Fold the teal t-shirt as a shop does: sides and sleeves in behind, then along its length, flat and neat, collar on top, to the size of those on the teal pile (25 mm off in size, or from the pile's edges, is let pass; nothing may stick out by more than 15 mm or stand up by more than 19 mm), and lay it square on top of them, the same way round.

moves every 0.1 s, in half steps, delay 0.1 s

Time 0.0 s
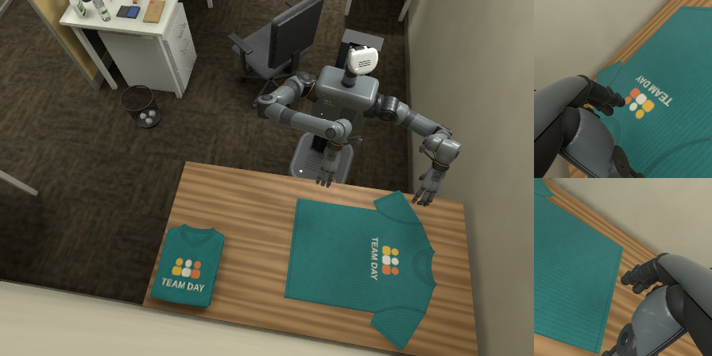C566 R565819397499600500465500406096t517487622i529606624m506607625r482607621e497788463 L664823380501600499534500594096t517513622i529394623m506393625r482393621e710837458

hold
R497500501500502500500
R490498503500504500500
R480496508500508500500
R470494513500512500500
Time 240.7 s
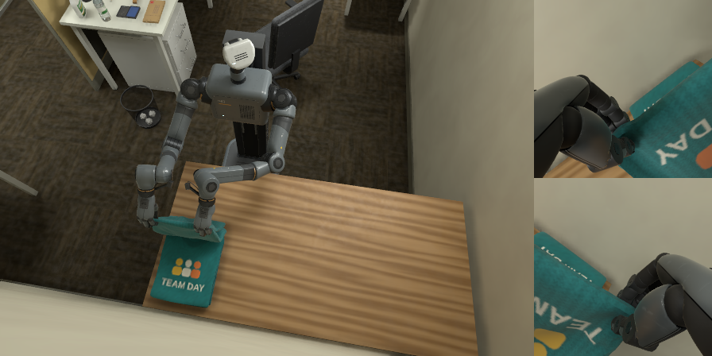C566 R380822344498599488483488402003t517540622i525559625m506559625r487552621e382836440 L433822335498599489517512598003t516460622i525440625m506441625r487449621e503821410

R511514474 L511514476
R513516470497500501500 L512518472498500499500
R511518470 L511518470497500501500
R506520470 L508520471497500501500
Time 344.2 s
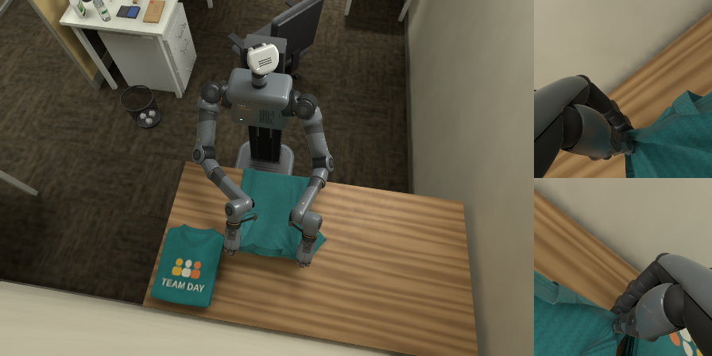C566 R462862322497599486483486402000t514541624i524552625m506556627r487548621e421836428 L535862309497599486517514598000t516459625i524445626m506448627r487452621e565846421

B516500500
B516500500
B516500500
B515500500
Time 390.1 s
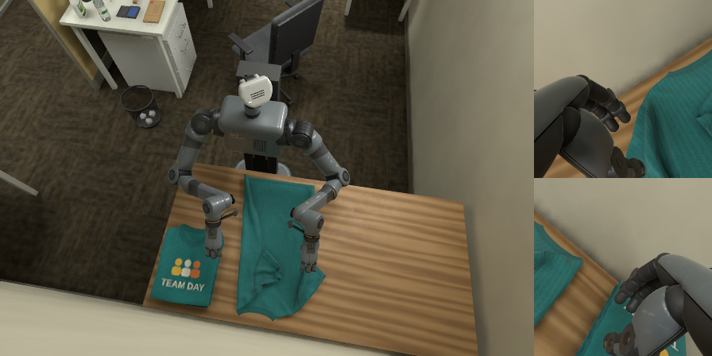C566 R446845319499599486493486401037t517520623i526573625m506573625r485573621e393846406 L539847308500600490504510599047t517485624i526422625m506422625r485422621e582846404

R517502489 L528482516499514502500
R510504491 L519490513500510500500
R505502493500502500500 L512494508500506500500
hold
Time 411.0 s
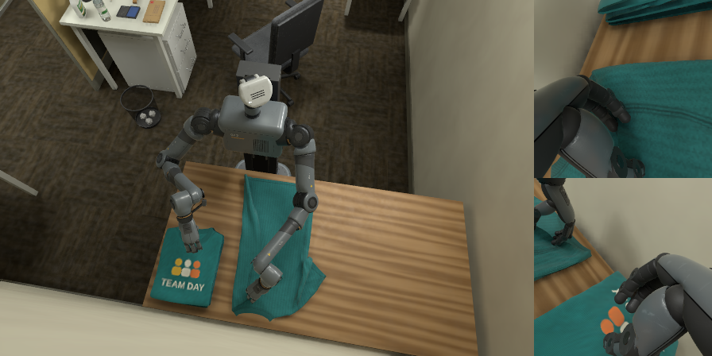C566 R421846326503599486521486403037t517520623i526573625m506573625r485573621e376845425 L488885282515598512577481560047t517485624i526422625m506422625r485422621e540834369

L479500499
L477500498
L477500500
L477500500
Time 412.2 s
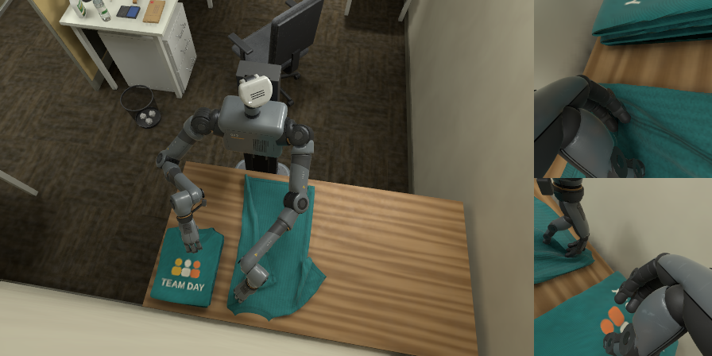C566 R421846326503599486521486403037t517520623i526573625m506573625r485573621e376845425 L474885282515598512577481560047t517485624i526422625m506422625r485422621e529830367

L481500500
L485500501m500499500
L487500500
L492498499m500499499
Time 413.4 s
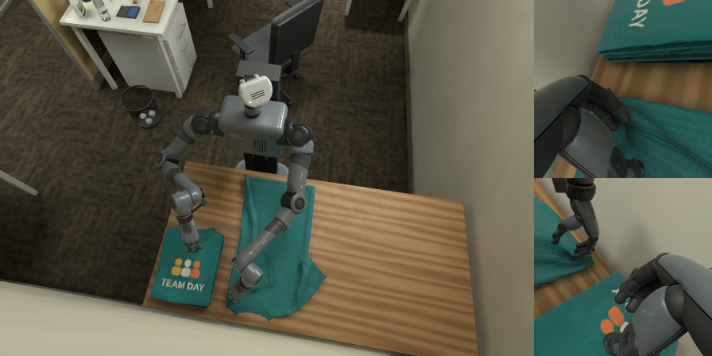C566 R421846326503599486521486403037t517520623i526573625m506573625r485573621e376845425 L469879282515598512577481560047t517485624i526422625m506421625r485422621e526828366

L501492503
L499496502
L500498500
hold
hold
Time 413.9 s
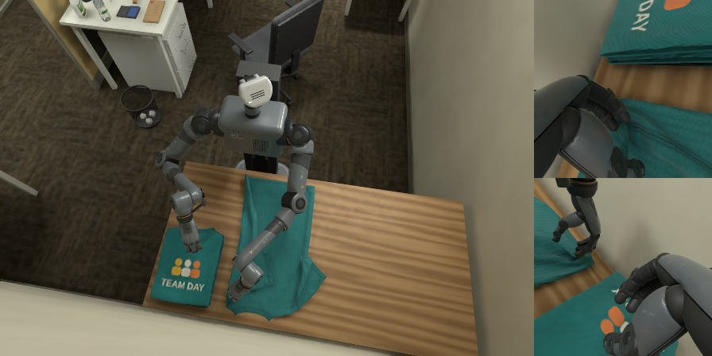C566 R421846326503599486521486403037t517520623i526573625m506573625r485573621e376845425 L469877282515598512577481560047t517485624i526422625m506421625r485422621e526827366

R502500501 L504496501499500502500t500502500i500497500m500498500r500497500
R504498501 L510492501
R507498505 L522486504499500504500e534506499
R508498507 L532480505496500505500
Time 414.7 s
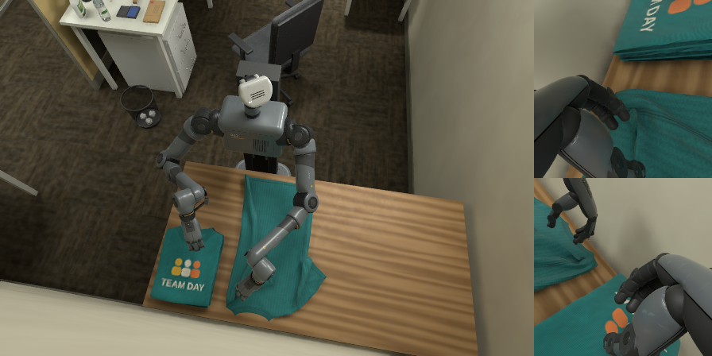C566 R424845328503599486521486403037t517520623i526573625m506573625r485573621e376845425 L480869284510599507578488561051t517487624i527419625m506419625r484419621e540831368

R516496510 L558476510495498507500
R516496510498500499500 L558482510495500507500
R516496510 L559488508495500507500
R516496510 L560494511498500506500
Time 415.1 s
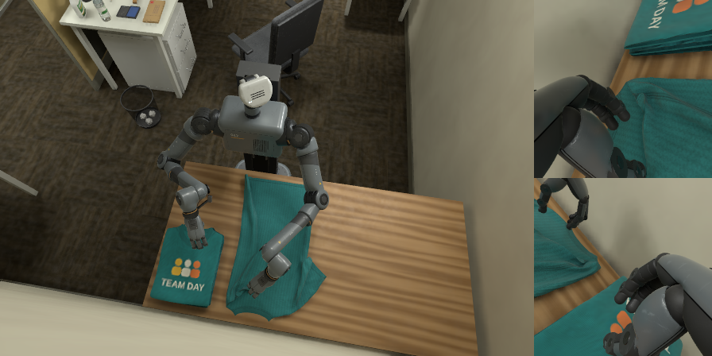C566 R428844330504599485521485403037t517520623i526573625m506573625r485573621e377846425 L492865286504600503578495562051t517487624i527419625m506419625r484419621e552835372

R514496507 L560498511498500506500
R514496507 L562498509496500505500
R516496510 L562498509496500505500
R516496510 L564498512496500505500
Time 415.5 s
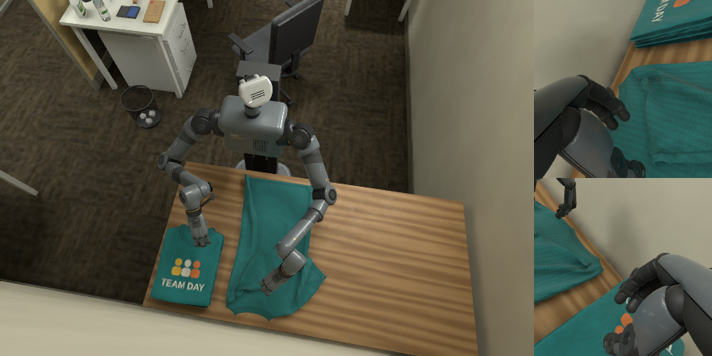C566 R431843332504599485521485403037t517520623i526573625m506573625r485573621e377846425 L505864288500600500579500562051t517487624i527419625m506419625r484419621e562837378

R516496510 L564498512496500505500
R516496510499500502500 L566498513498500506500
R516496510 L566498513498500506500
R516496510 L564500512496500505500
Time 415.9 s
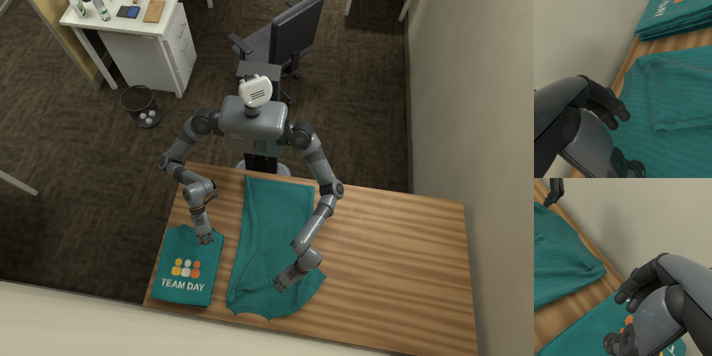C566 R434843334503599485521484403037t517520623i526573625m506573625r485573621e378847424 L519863291496600497579505562051t517487624i527419625m506419625r484419621e571839384

R514496509498500499500 L564500512497500503500
R514496509 L564500512499500504500
R516496510 L562500511499500504500
R516496510 L564500512
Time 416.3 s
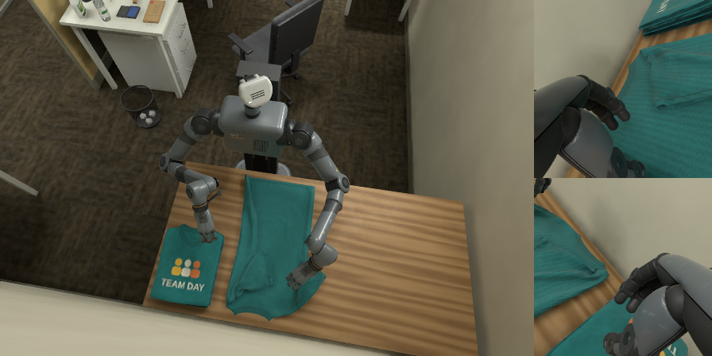C566 R437842336503599484521484404037t517520623i526573625m506573625r485573621e379847423 L533863293493600495578509561051t517487624i527419625m506419625r484419621e578839391

R516496510 L562500511497500501500
R516496510 L562502509497500503500
R516496510 L560508511
R516496510 L558514510499500502500
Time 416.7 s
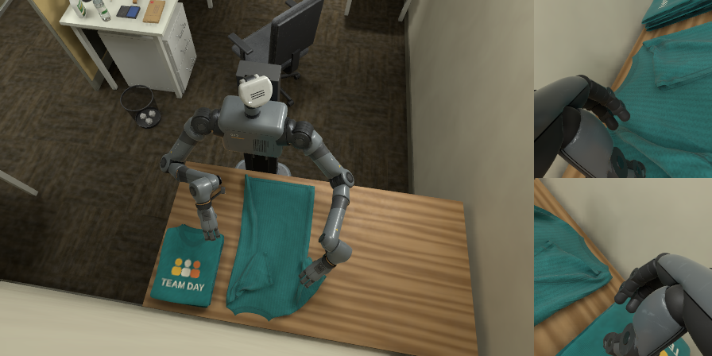C566 R441841339504599484521483404037t517520623i526573625m506573625r485573621e380848422 L546864296491599493578512561051t517487624i527419625m506419625r484419621e584838397

R514496509 L558520510
R514496509 L558524510499500502500
R514496509498500499500 L556528509
R514496509 L554528509499498502500
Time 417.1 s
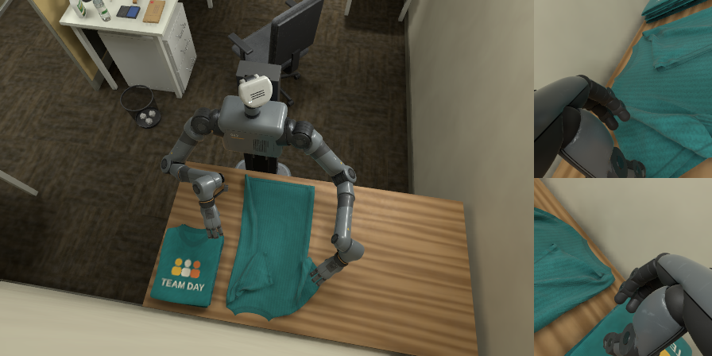C566 R444840340504599484521483404037t517520623i526573625m506573625r485573621e381848421 L559868298490599492578513561051t517487624i527419625m506419625r484419621e587838401

R512498508 L546526508
R511498506 L536520506
R507498505 L524516504
R504498501 L514510503
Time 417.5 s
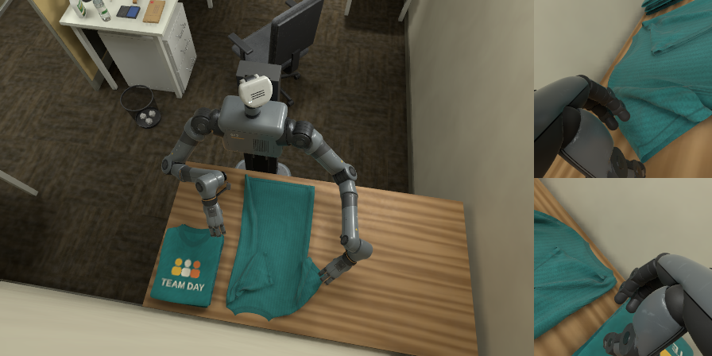C566 R447839342504598483521482404037t517520623i526573625m506573625r485573621e382848420 L568873299489599492578514561051t517487624i527419625m506419625r484419621e588839403

R502500501 L506502502
L502500501
hold
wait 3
L498502499t500494500i500505500m500505500r500505500
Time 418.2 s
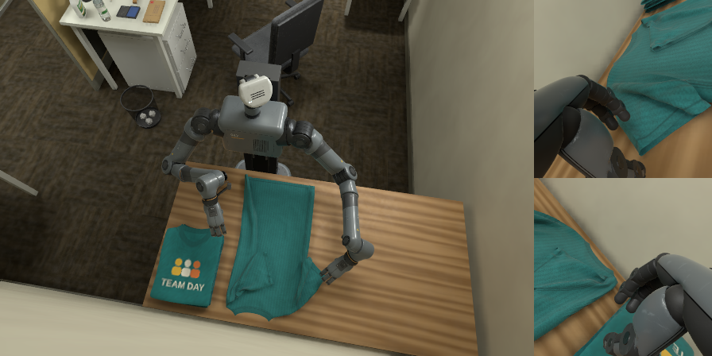C566 R447839342504598483521483404037t517520623i526573625m506573625r485573621e382848420 L569874300489599492578514561051t517487624i527419625m506419625r484419621e588839404

L496506499
L492512497501498498500i500505500m500505500r500505500
L489518496501496496500t500497500m500501500r500504500
L487520495501496496500t501489498i499507499m500504499
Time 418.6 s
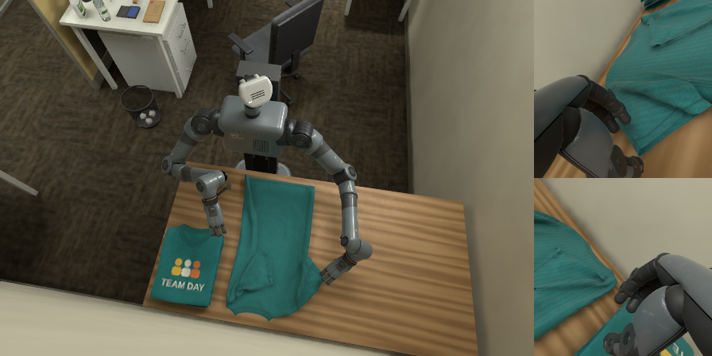C566 R447839342504598483521483404037t517520623i526573625m506573625r485573621e382848420 L568876299490599492577513562041t517481624i526424625m506425625r485424621e588839404

L487520495501496496500t500499500i500502500m500501500
L486520497503498497500m500501500
L486520497503496497500
L489520496
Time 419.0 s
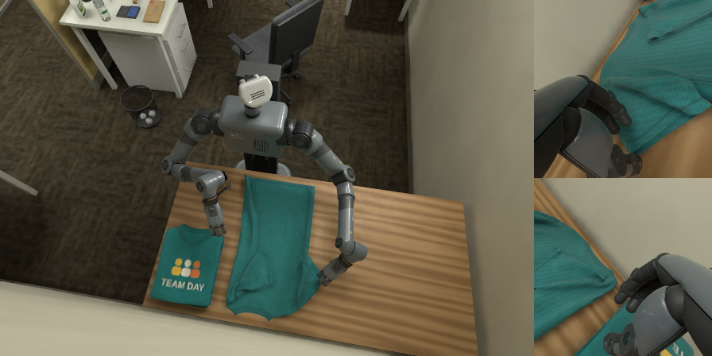C566 R447839342504598483521483404037t517520623i526573625m506573625r485573621e382848420 L565880298493600494576510564036t517479624i526427625m506426625r485426621e586841403

L489520496501496496500
L492514497
L494508498
hold
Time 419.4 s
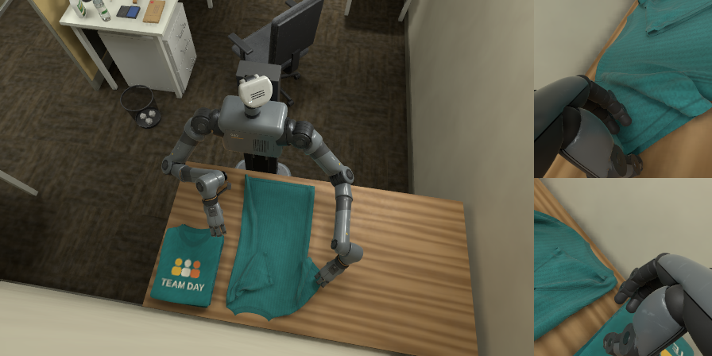C566 R447839342504598483521483404037t517520623i526573625m506573625r485573621e382848420 L563884297495600495574508566037t517480624i526427625m506426625r485426621e585842402

hold
L500500500
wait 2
L500502500
L500504500
L500506500
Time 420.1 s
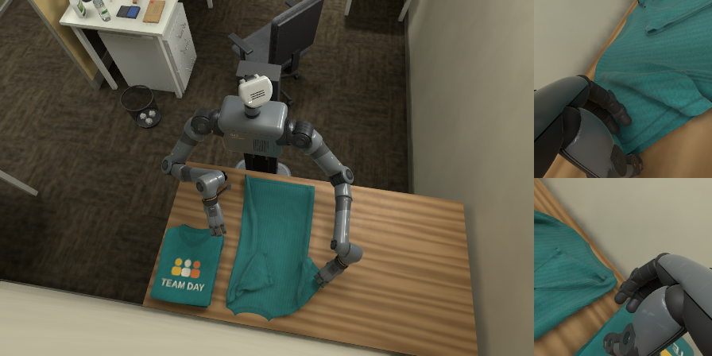C566 R447839342504598483521483404037t517520623i526573625m506573625r485573621e382848420 L563885297495600495574508566037t517480624i526427625m506426625r485426621e584842402

L500506500
L500504500
L500504500503498499500
L500504500
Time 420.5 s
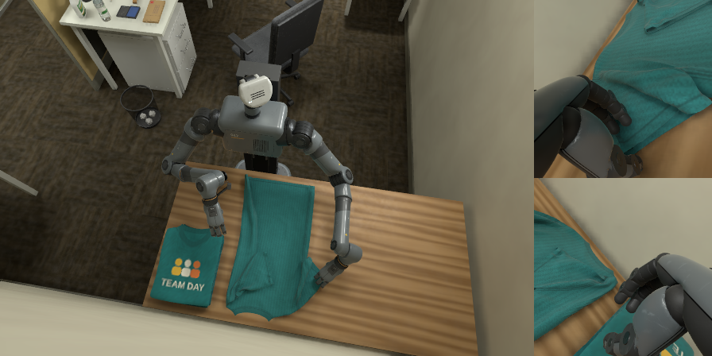C566 R447839342504598483521483404037t517520623i526573625m506573625r485573621e382848420 L563886297495600495574507567037t517480624i526427625m506426625r485426621e584842402

L500506500500500500500
L499506502
L500500500
L500500500
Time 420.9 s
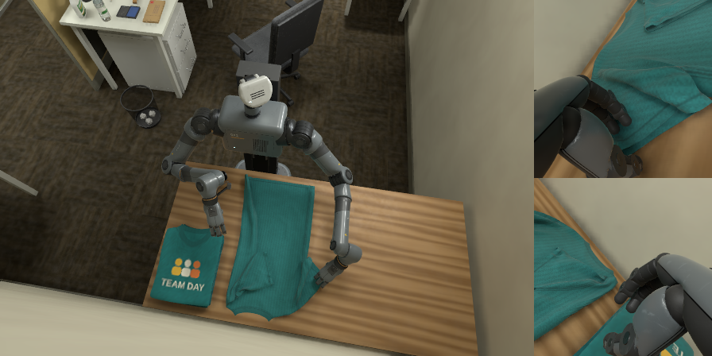C566 R447839342504598483521482404037t517520623i526573625m506573625r485573621e382848420 L563887297495600495574507567037t517480624i526427625m506426625r485426621e584843402

hold
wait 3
Lt500498500i500503500m500502500r500502500
L499502502t500495500i499506500m500505500r500505500
Lm500505500
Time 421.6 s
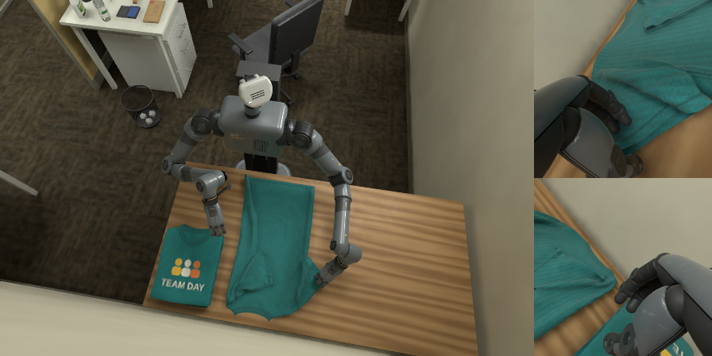C566 R447839342504598483521483404037t517520623i526573625m506573625r485573621e382848420 L563887297495600495574507567036t517480624i526427625m506427625r485427621e584843402

Lt500495500i499506500m500505500r500505500
L500502500t500495500i499506500m500505500r500505500
Lt500495500i499506500m500505500r500505500
Lt500495500i499506500m500505500r500505500
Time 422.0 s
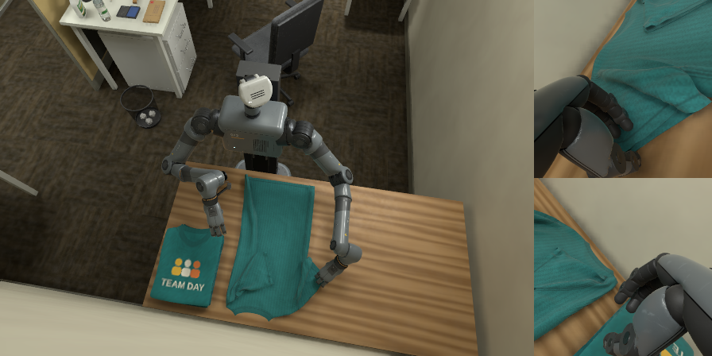C566 R447839342504598483521483404037t517520623i526573625m506573625r485573621e382848420 L563887297495600495574507567024t517475624i525435625m506433625r486433621e584843402

Lt500495500i499507500m500505500r500505500
Lt500494500i499507500m500505500r500505500
L500502500t500494500i499507500m500505500r500505500
Lt500494500i499508499m500505500r500505500
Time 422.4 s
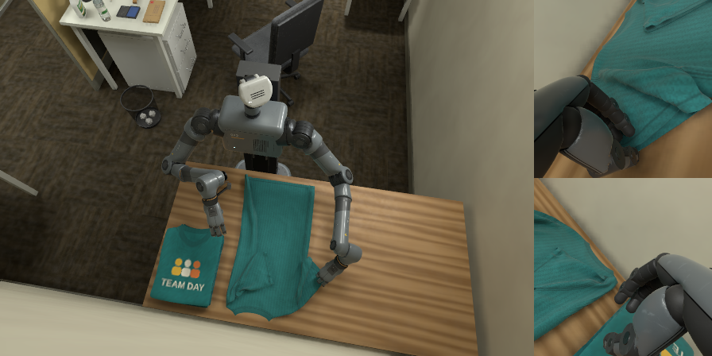C566 R447839342504598483521483404037t517520623i526573625m506573625r485573621e382848420 L563887297495600495574507567012t517469624i524443625m506440625r486439621e584843402

Lt500494500i499508499m500505500r500505500
Lt500493499m500506499r500505500
Lt500492499m500506500r500505500
Lt500495499m500505500r500505500
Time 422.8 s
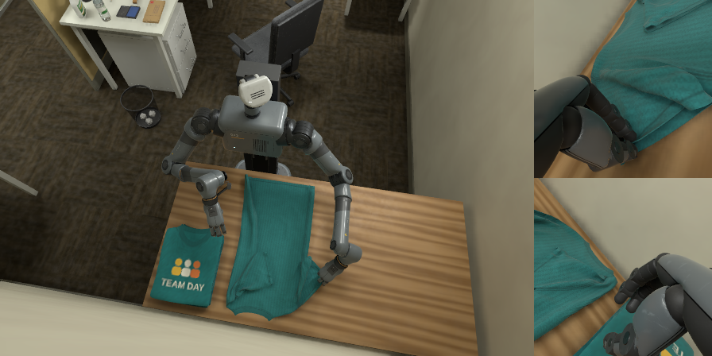C566 R447839342504598483521482404037t517520623i526573625m506573625r485573621e382848420 L563887297495600495574507567001t516465625i524450625m506446625r487445621e584843402

Lt501497499m500505500r500505500
Lt502484495i499509497m500504498r500504500
Lt504471489i499516493m500506496
Lt506462482i498521489m500508494
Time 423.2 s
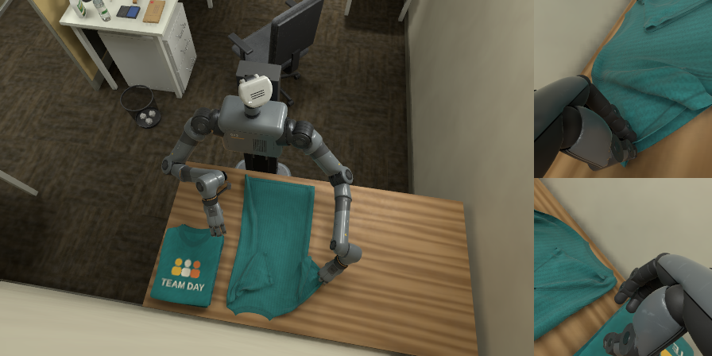C566 R447839342504598483521483404037t517520623i526573625m506573625r485573621e382848420 L563887297495600495574507567000t516464624i524450625m506450625r487451621e584843402

hold
Lt507468483
Lt507469484
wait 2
L500498500
L501492498500502500500
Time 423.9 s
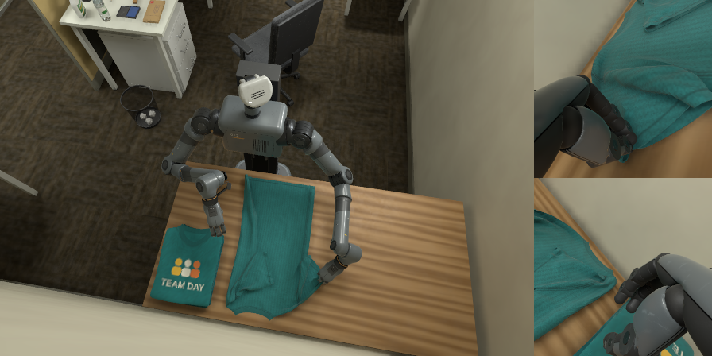C566 R447839342504598483521483404037t517520623i526573625m506573625r485573621e382848420 L563887297495600495574507567000t514458623i523453624m506448625r487452621e584843402

L499484497
L498476495500504500500
L496472494500506500500
L496470494500508500500
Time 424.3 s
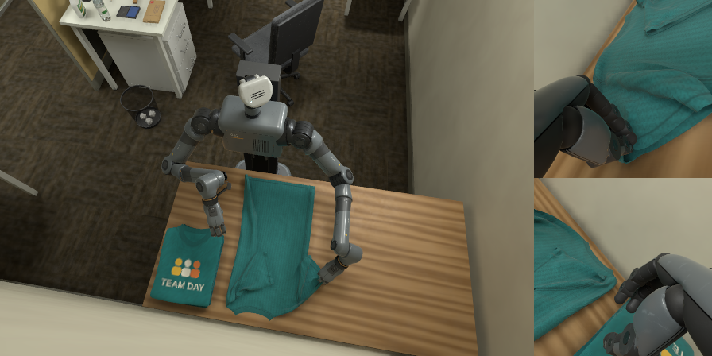C566 R447839342504598483521483404037t517520623i526573625m506573625r485573621e382848420 L563884297495600495575507566000t514457623i523453624m506448625r487452621e584842401

L494470494500508500500
L490470492499508502500
L489472494500510500500
L487472493500510500500
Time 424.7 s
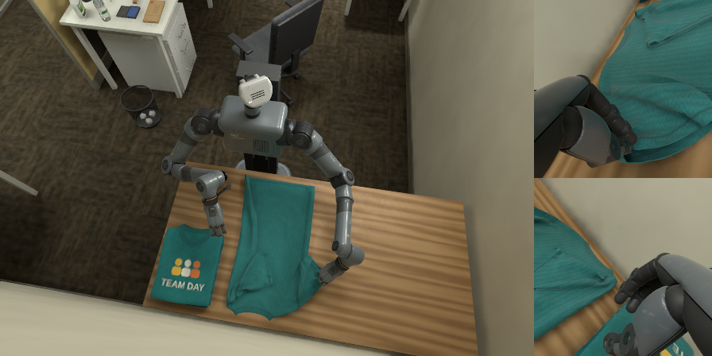C566 R447839342504598483521483404037t517520623i526573625m506573625r485573621e382848420 L561878296494600496579507561000t514457623i523453623m506448625r487452621e584839398

L487476493502510501500
L487478493500510500500
L489484494500506500500
L492490497500504500500
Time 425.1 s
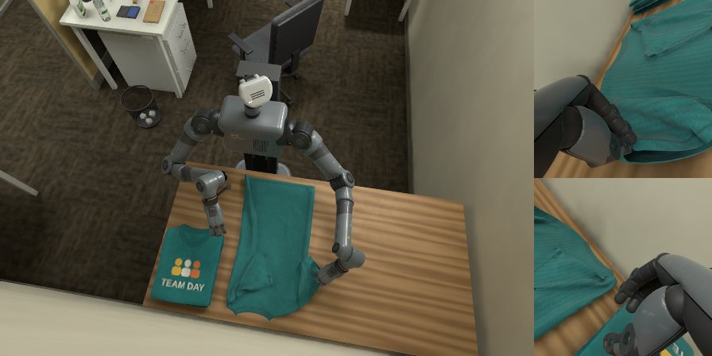C566 R447839342504598483521483404037t517520623i526573625m506573625r485573621e382848420 L559872294494600496583507555000t514457623i523454623m506448625r487452621e583837394

hold
L500498500
hold
hold
L496496499500502500500
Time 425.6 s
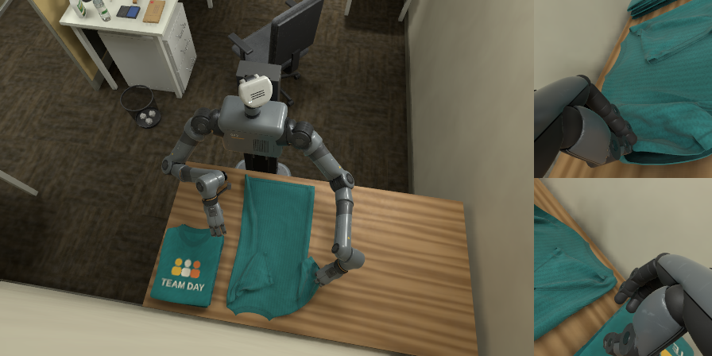C566 R447839342504598483521483404037t517520623i526573625m506573625r485573621e382848420 L558871294494600496584507553000t514457623i523454623m506448625r487452621e583836393

L493492495
L489486494500504500500
L483478494500508500500
L477470492500510500500
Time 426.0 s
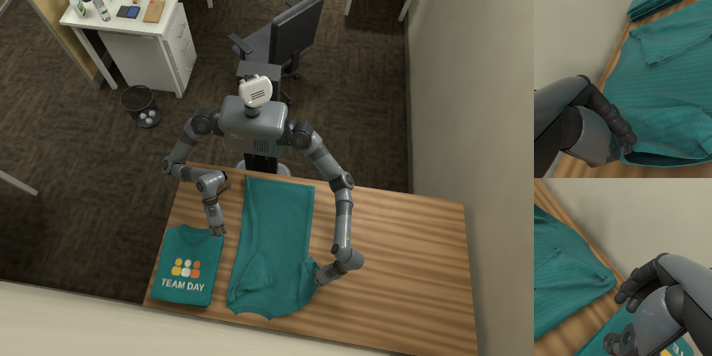C566 R447839342504598483521483404037t517520623i526573625m506573625r485573621e382848420 L556869293494600497586507551000t514457623i523454623m506448625r487452621e582835392

L472464488500512500500
L468466489500512500500i499518491
L465468490500512500500
L465472490500512500500
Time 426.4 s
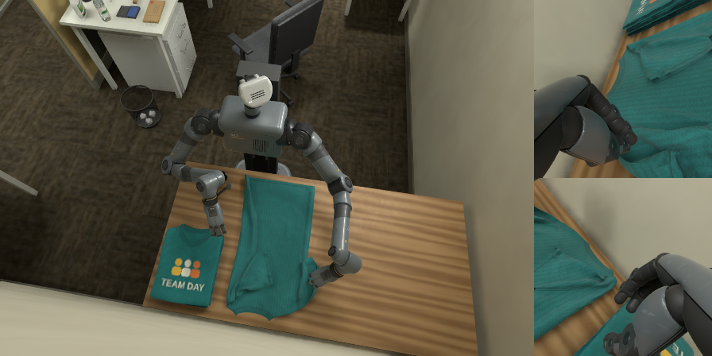C566 R447839342504598483521483404037t517520623i526573625m506573625r485573621e382848420 L550862291494600497590507543000t513455622i523453624m506448625r487452621e580832387

L465478492500512500500t505492497i500502498m500505498r500496500
L462486493500512500500
L462490495500514500500t506482492i499508495m500508496
L459492496500514500500t506479490i499512494m500509495
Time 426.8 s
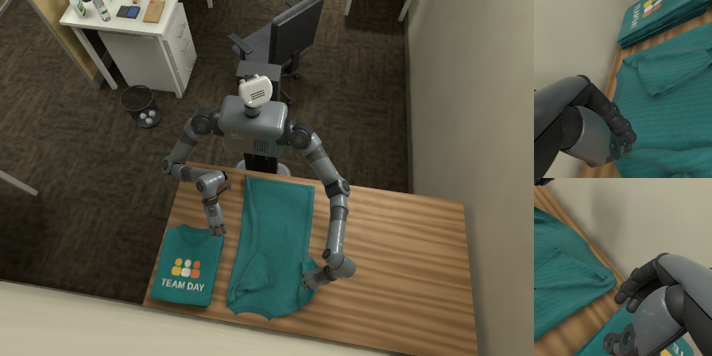C566 R447839342504598483521483404037t517520623i526573625m506573625r485573621e382848420 L542857289493600498594507535000t514456622i524451624m506448625r487449621e576830382

L458496498500512500500t504486494i499508497m500506497
L456496499501512498500t503494497i500503499m500504498
L454496499501512498500t502502500i500498500m500501499
L452496498499512497500t502502500i500498500
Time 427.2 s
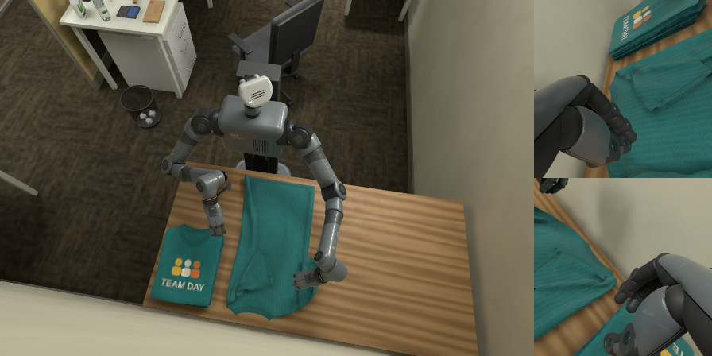C566 R447839342504598483521483404037t517520623i526573625m506573625r485573621e382848420 L533856288494600499597506525000t514456622i524451624m506447625r487449621e571829378

L453498500499512497500
L453498502501512498500i500499501m500501500
L453498502500512500500
L453498502500512500500
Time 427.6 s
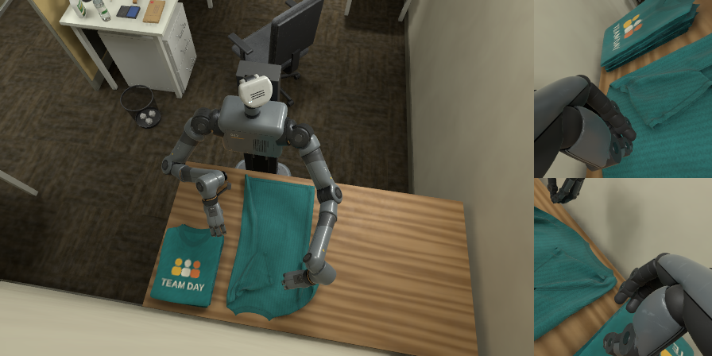C566 R447839342504598483521483404037t517520623i526573625m506573625r485573621e382848420 L523856288496600499599504517000t515458622i524448625m506447625r487449621e566828374

L453498502501512498500
L454500503501512498500
L456502504501512498500m500501499
L456504504499512497500
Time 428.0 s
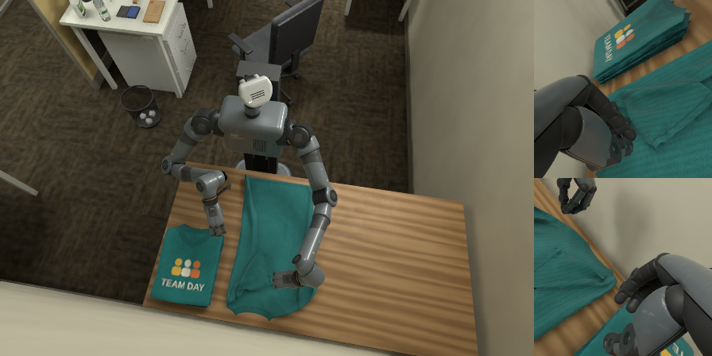C566 R447839342504598483521483404037t517520623i526573625m506573625r485573621e382848420 L512856289497600500600503508000t515458622i524448625m506447625r487449621e560827371

L456506504499510497500m500502499
L458512504501510498500
L458514504500512500500
L458516504500512500500i500501500
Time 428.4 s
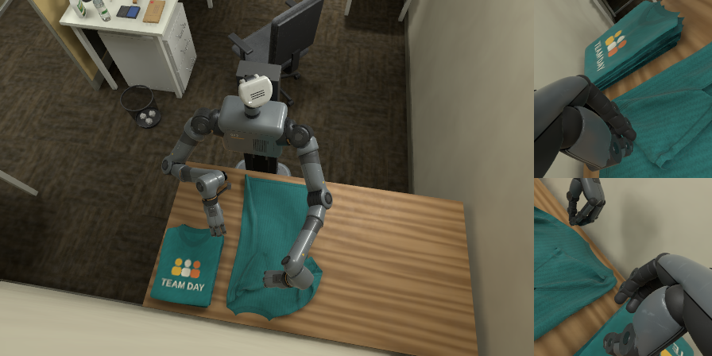C566 R447839342504598483521483404037t517520623i526573625m506573625r485573621e382848420 L503858289498600500600502499000t515458622i524448625m506448625r487449621e555827368

L460520505499510497500
L459520507499510497500
L461522508500510500500i500501499
L466520505500508500500
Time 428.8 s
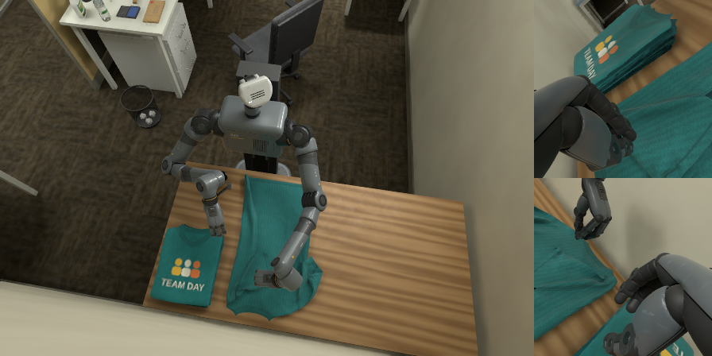C566 R447839342504598483521483404037t517520623i526573625m506573625r485573621e382848420 L494862290499600500600501491000t515458622i524448625m506448625r487449621e548827367

L473516503499506497500t501498500
L482510502498504499500i500501500
L489506502500502500500
Lm500502499
